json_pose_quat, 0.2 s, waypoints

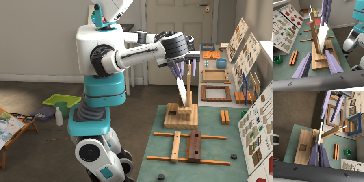R 413 2 231, 37 37 -85, 92 -26 29, 4. L 497 133 187, -24 -83 -50, -96 27 0, 50. Base. Camera 62 -1485 796, 8 92 -38, 99 -11 -4
{"right": {"position": [0.413, 0.002, 0.231], "rotation": [0.028, -0.746, -0.606, -0.274], "gripper": 0.004}, "left": {"position": [0.497, 0.133, 0.187], "rotation": [0.399, 0.522, -0.691, 0.302], "gripper": 0.050}, "base": [0.000, 0.000, 0.000]}

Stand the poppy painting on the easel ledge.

{"right": {"position": [0.415, 0.003, 0.229], "gripper": 0.000}, "left": {"rotation": [0.398, 0.522, -0.691, 0.303]}}
